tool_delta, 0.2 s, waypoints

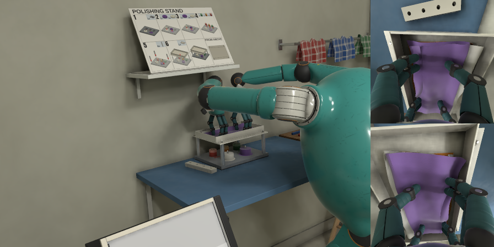R 242 415 1713, 2 100 -2, 53 -2 -84, 48, tips 0 -33 145, 12 33 146, -12 32 146. L 122 414 1642, 1 100 -2, -51 2 86, 50, tips 0 34 145, 12 -34 146, -12 -33 146. Base. Camera 558, -2 21 98, 100 7 0

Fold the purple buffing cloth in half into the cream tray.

R501501502500500500489t500505499i500495499m500494499 L500497502500500500517t500509500i500491500m500490500 B500500500
